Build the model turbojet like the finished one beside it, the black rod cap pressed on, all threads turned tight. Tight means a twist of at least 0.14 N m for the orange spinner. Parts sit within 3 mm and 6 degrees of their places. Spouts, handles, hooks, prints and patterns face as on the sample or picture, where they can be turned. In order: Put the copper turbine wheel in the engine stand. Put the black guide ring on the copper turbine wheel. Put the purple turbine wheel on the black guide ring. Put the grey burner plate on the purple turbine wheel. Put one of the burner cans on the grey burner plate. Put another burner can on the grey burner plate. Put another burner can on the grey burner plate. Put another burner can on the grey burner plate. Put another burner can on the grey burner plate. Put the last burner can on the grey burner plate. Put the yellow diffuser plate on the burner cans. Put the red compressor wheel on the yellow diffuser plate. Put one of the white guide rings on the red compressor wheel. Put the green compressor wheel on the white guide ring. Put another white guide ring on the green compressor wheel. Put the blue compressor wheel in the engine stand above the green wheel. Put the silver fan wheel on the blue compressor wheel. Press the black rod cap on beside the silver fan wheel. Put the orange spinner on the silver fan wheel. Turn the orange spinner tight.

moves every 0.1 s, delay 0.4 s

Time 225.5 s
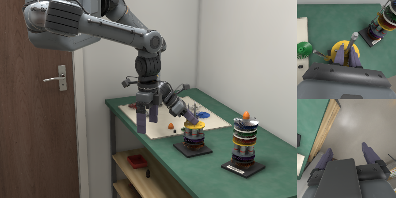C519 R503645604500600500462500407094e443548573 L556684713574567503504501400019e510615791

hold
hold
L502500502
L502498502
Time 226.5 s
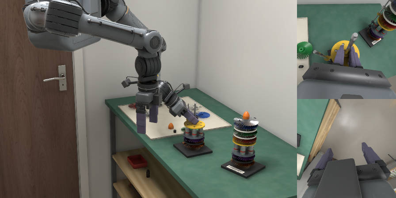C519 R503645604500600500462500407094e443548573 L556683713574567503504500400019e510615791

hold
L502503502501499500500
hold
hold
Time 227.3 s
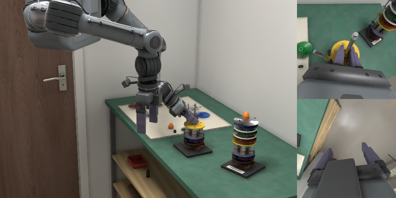C519 R503645604500600500462500407094e443548573 L556684713574567503504501400019e510615791

L500500500
hold
hold
hold
L500500500500500500515
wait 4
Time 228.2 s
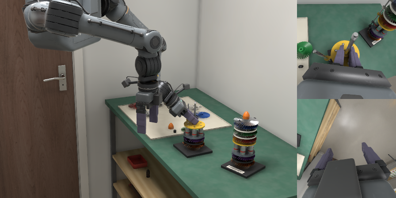C519 R503645604500600500462500407094e443548573 L556684713574567503504501400019e510615791

Le497504498
Le491510497
Le486515496
Le483517496
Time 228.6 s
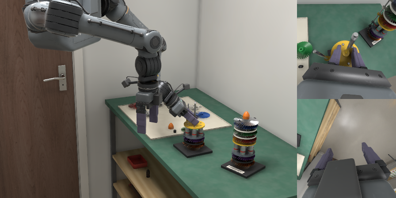C519 R503645604500600500462500407094e443548573 L556684713574567503504501400034e510615791

Le475523494
Le476520494
Le477518494
Le474518493
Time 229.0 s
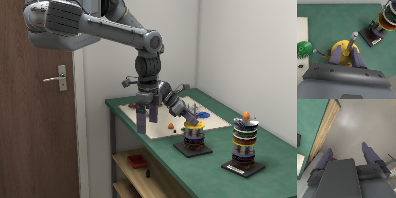C519 R503645604500600500462500407094e443548573 L556683713574567503504501400034e507618791

Le472518492
Le470517491
L500500500e470516490
L495498501
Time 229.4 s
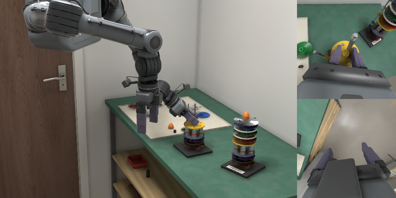C519 R503645604500600500462500407094e443548573 L556684713574567503504501400034e496627789

L488494502
L479490507500499499500
L471489512500498500500e489504502
L471496526500496500500e472506511
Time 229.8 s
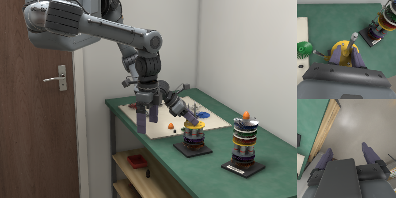C519 R503645604500600500462500407094e443548573 L556684713574568503504501400034e483634785

L475504542500494499500e462504523
L477508551500492499500e459500529
L478507551501491500500e458496527
L479507550501492500500e460492527
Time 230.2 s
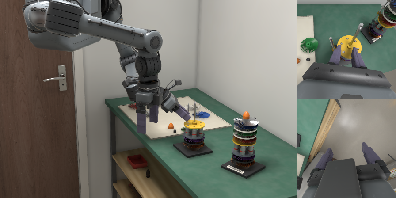C519 R503645604500600500462500407094e443548573 L546679717574567504506500400034e480635786

L480509551501492499500e461489529
L480510552500492499500e469484530
L479509551500492499500e481479533
L479509552500492499500e490476533
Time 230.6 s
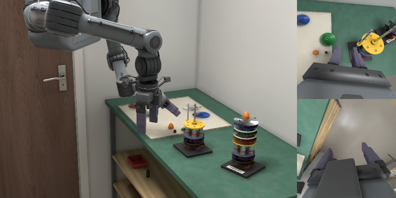C519 R503645604500600500462500407094e443548573 L536682739573567513517500402034e463635797

L479509552500492500500
L479509551501492500500
L480509551501492500500
L479510551500492500500
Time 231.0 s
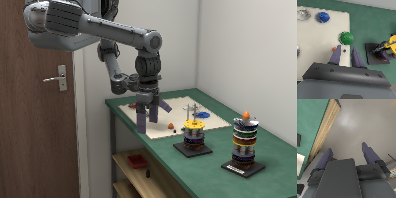C519 R503645604500600500462500407094e443548573 L526686762572566522529500404034e450628811

L479509552500492499500
L479509551501492499500
L479509551501492500500
L479509551500492500500
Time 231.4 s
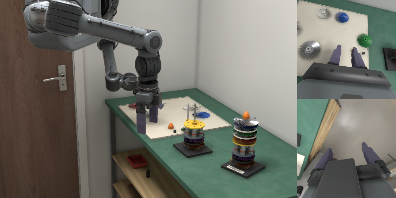C519 R503645604500600500462500407094e443548573 L517691784569566531540501408034e447616825

L479509551500492500500
L478509551500492500500
L479509551500491500500
L478509551501491500500
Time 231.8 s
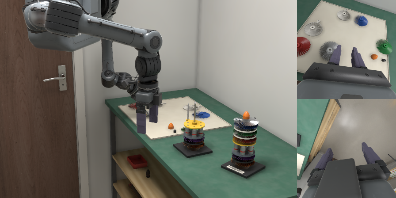C519 R503645604500600500462500407094e443548573 L507695807565565539551501414034e447604834

L478509551501492500500
L479510550500493500500e508486506
L480510547500493500500e512491504
L486512533500494500500e505498501
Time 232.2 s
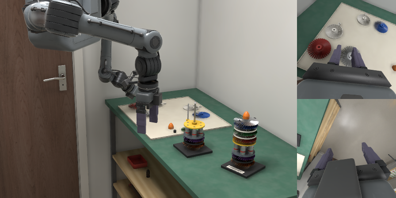C519 R503645604500600500462500407094e443548573 L498699830560565547561501421034e448594840

L492514518500496500500e497507497
L497510506
hold
hold
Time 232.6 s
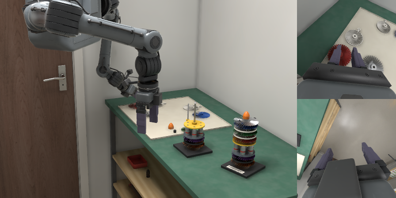C519 R503645604500600500462500407094e443548573 L488703851555564554569501428034e450589842

L499503499
L499507498
L499510498
L500511499501500501500
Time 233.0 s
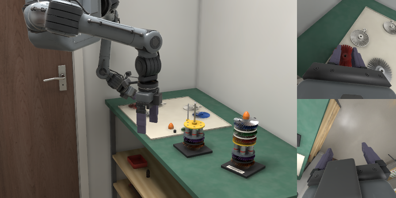C519 R503645604500600500462500407094e443548573 L487706854554564555571501430034e449590841

L500511499502500501500
L500509499
L499505500
hold
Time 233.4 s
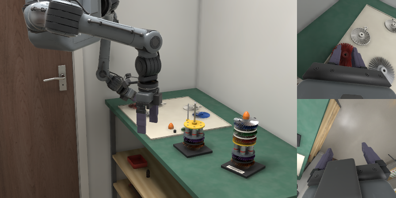C519 R503645604500600500462500407094e443548573 L487710853554564555571501430034e448593840

hold
L500500499500500500466
hold
hold
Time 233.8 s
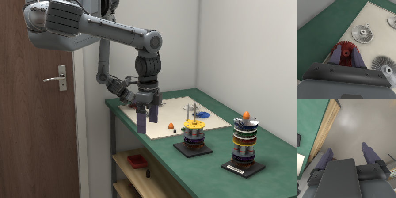C519 R503645604500600500462500407094e443548573 L487713853553563556571503430034e446597838

hold
hold
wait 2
Le509500501
Le517500501
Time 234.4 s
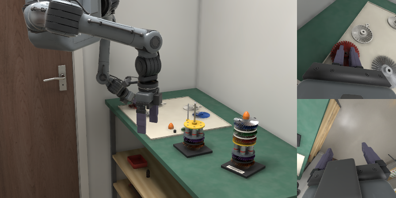C519 R503645604500600500462500407094e443548573 L487713853553563556571503430020e446597838

Le519499501
Le518499500
Le517500500
Le517500500
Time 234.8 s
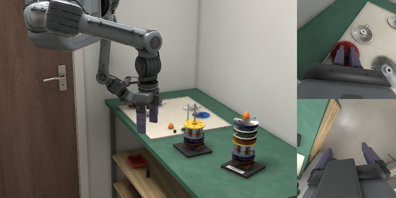C519 R503645604500600500462500407094e443548573 L487713853553563556571503430019e448597838

L500497500
L500490500e511491503
L500483500499500500500
L502478500498500499500
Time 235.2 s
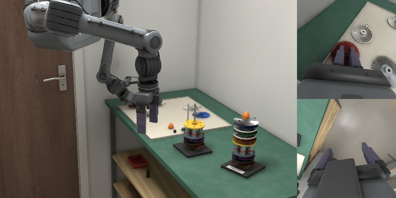C519 R503645604500600500462500407094e443548573 L487713853553563556571502430019e456597839

L501476499498501499500
L503475495
L508475488500503500500
L515476476500506500500
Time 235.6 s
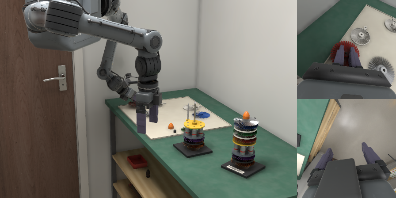C519 R503645604500600500462500407094e443548573 L487707853553564555571502430019e461593840

L522478467500509500500
L527480460500511499500
L528481456500512499500
L528481454500513499500
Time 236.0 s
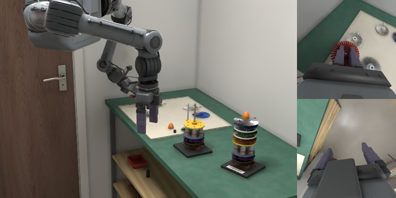C519 R503645604500600500462500407094e443548573 L489696849555565553568500427019e466585843

L529481455500513500500
L529482456500512500500
L529482455500512499500
L528482454500513499500
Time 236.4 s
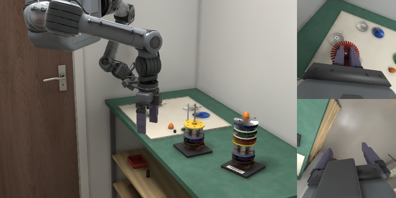C519 R503645604500600500462500407094e443548573 L501687831564564543555500417019e470583842

L528482455500513500500
L528481455500512500500
L527481455499512500500
L527482455499512500500
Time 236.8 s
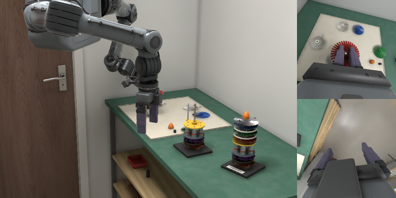C519 R503645604500600500462500407094e443548573 L514679811571564530539500408019e473583842

L527482455500512500500
L527482454500513500500
L527481455500512500500
L526481455500511500500
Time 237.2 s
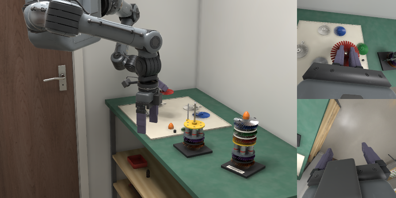C519 R503645604500600500462500407094e443548573 L526671791575564516521500402019e476584841

L524482453499510500500
L523482453499508500500
L521483452499506500500
L519484451500504500500
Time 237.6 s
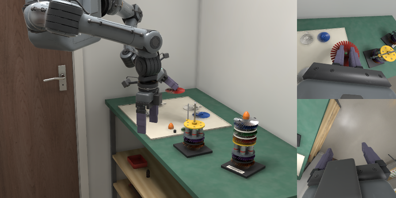C519 R503645604500600500462500407094e443548573 L539662771577564503503501400019e480585839

L515486458e511540471
L509491474
L504496489500499500500
L501499494
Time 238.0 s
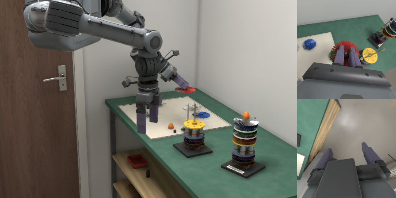C519 R503645604500600500462500407094e443548573 L549655750576564494492500400019e483594834

L501498493500499500500
L502498493
L502498492500499500500
L500499488499499500500e527500480
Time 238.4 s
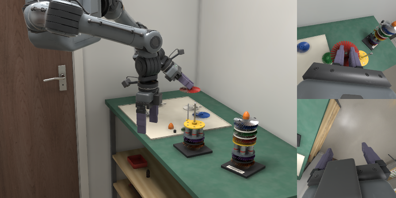C519 R503645604500600500462500407094e443548573 L552651740576564494492500400019e487607824

L499499485e542486480
L502497492500499500500e546472483
L503497498501498501500e541468485
L502498495e534471485
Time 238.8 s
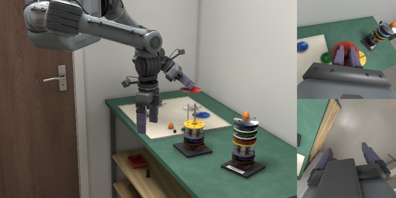C519 R503645604500600500462500407094e443548573 L553650736576564495493500400019e492610818

L501499492500499500500e530473484
L502498492500498500500e528472482
L502495487500497500500e530468475
L503494481501496500500e526474471
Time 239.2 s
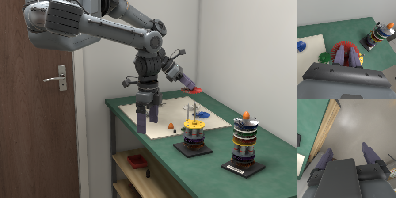C519 R503645604500600500462500407094e443548573 L553649733576564496495500400019e510600810

L503493477501495500500e517487473
L502495476500495500500e511497478
L503501475500495500500e505510478
L503509474500495501500e502518476
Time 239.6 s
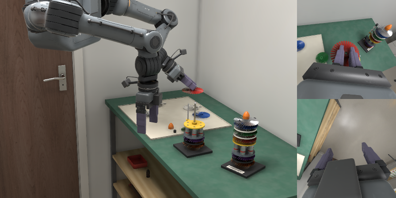C519 R503645604500600500462500407094e443548573 L555648728577564498498500400019e523587801

L501516482
L500517493499499500500
L500512499
L500504500500500500500
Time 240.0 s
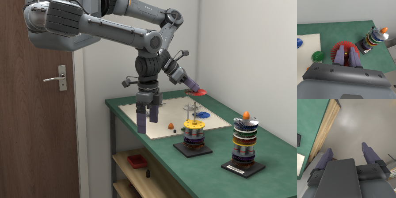C519 R503645604500600500462500407094e443548573 L556648717577564505506501400019e529585790

hold
hold
L500500500
L500502499
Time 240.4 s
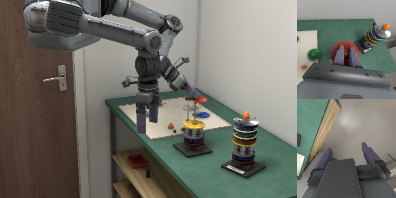C519 R503645604500600500462500407094e443548573 L556654714576564506508500400019e528591785

L500504499
L499505499
L499505500
L499505499500500501500
L500506499499500504500
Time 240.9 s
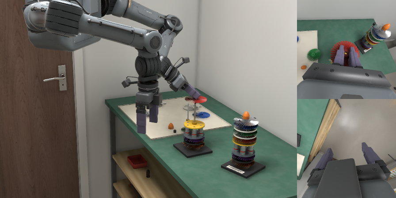C519 R503645604500600500462500407094e443548573 L557654713576564507508500400019e528592785

L501506500499500505500
L502505500500500504500e482524511
L502504500500500503500e487517508
L502503500
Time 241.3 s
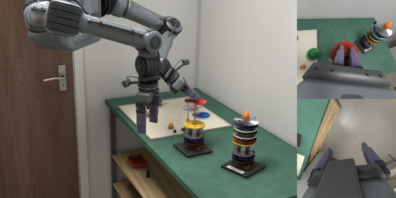C519 R503645604500600500462500407094e443548573 L556656713576565507508500400019e527594785

L501503499500500498500
L500503499500500495500
L500503500500500495500
L500504500500500496500
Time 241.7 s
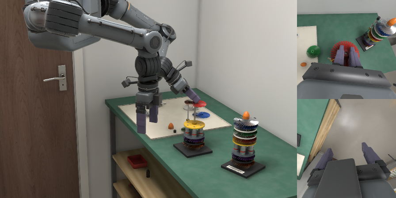C519 R503645604500600500462500407094e443548573 L557658713571570506509500400019e520604789

L500504500500500497500
L500502500500500498500
hold
hold
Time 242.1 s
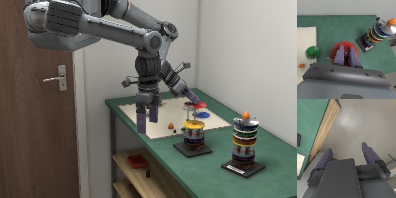C519 R503645604500600500462500407094e443548573 L556660713574567507509500400019e524600787

L500505500
L500512500
L500520500
L501526500
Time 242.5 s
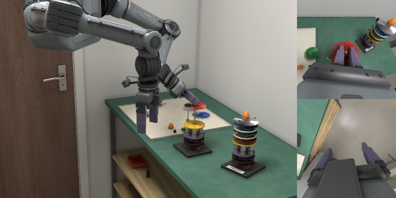C519 R503645604500600500462500407094e443548573 L556661713577564507509500400019e526597785

L500529500
L500528500
L501522500
L501515500500500500515
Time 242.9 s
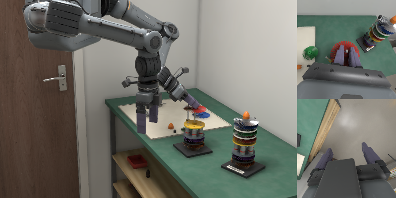C519 R503645604500600500462500407094e443548573 L556666713576564507509500400019e523601785

L501507500e491509501
hold
hold
L499501500
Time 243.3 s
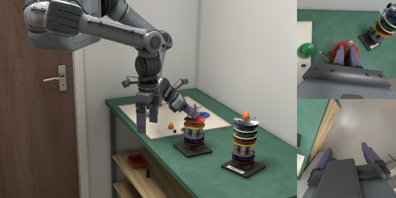C519 R503645604500600500462500407094e443548573 L556678713576564507509500400019e516611785

hold
hold
hold
L494495499
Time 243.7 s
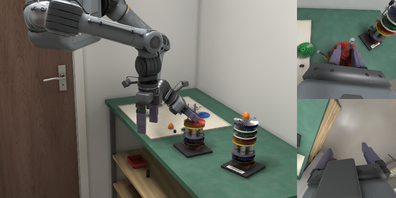C519 R503645604500600500462500407094e443548573 L557680713576564507509500400034e514613785

L487489498
L482480496500501500500e532465481
L479474496e534456481
L488467496
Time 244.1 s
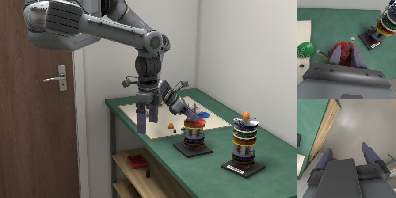C519 R503645604500600500462500407094e443548573 L556680713576564507509500400034e514613785

L501462492
L516462488
L529465486
L536471484e490517504
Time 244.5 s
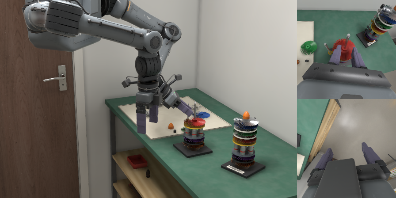C519 R503645604500600500462500407094e443548573 L548670711577564506507500400034e526599778

L541476482e487525496
L543480481
L542485483
L534490486
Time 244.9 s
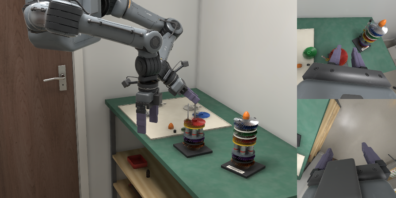C519 R503645604500600500462500407094e443548573 L557654706576564506508500400034e528595780

L523494490
L512496495500500499500
L504498497
L501500499
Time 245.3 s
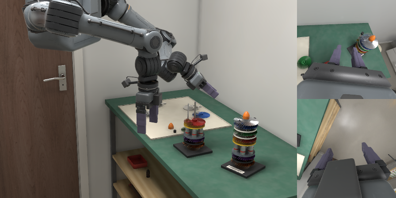C519 R503645604500600500462500407094e443548573 L575646699576565507508500400034e520608777

hold
hold
B501500503
B505499511
